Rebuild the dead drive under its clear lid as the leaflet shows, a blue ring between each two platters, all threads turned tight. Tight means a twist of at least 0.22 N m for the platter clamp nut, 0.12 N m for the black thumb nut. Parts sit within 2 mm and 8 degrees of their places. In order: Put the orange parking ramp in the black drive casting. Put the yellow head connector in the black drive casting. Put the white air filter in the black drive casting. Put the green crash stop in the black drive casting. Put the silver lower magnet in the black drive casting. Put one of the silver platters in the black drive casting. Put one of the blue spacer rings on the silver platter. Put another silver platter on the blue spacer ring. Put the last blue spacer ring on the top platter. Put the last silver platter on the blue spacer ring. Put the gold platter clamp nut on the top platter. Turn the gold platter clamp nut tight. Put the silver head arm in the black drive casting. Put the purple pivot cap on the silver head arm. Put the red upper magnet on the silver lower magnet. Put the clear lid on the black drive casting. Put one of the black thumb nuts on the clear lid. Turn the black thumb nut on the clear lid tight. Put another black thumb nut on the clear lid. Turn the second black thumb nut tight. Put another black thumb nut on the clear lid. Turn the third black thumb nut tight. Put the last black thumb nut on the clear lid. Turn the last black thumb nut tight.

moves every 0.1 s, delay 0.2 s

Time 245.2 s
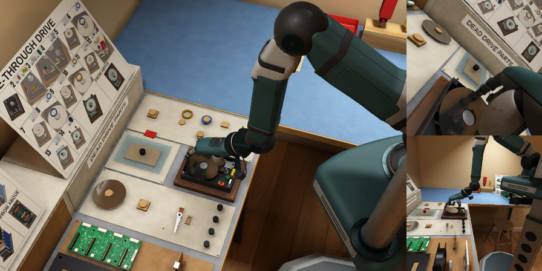C552 R496778440484598508411482542061t515496624i515600625m506543567e541644423

Rt500496500i500504499
hold
Rt500497500i500499500m500500501
Rt500499500m500500504
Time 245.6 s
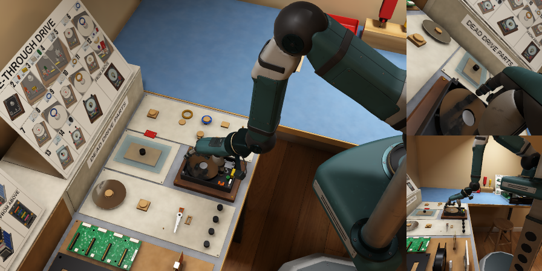C552 R496778440484598508411482542067t515492624i515604624m506543567e541644423

Rm500500505
R500497500t500501500m500500505
R500493500
R501489500m500500502
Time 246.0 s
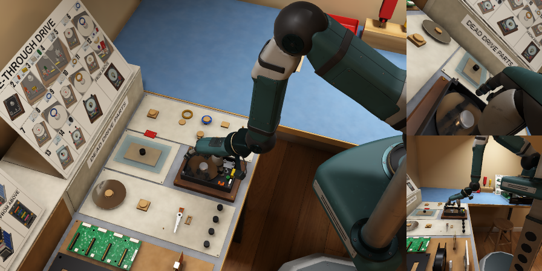C552 R496778440484598508411482542067t515491624i515602625m506543571e541644423

R501488500
R500490500
R500495500
hold
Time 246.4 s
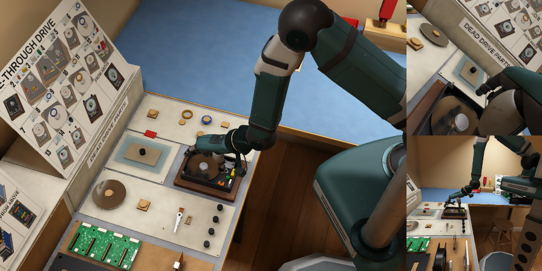C552 R496774440484598508411482542066t515491624i515602625m506543574e543640422

hold
R500497506500501500500t500508500i500493501
R500494513500503499500t500513499i500485496
R501495523499505498500t500513496i500486495
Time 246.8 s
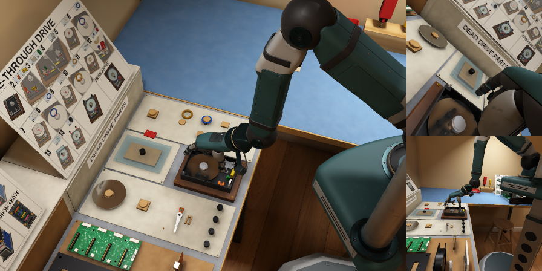C552 R496773441484598508411482542064t515493624i515601625m506543574e544639422

R502498530498506497500t500512490i500487486
R502501534498507497500t500512484i501488486
R502504535498507497500t501510486i501491489
R502507535498507497500t500505492i501497495
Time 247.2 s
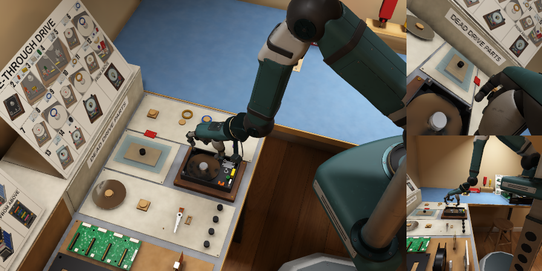C552 R497772452488599507414486549035t516511615i516579612m506543574e547638427

R502508535498506497500t499502498i499503500
R502508535498506497500t500502499i500499500
R503507535498506497500i500499500
R503508534498506498500
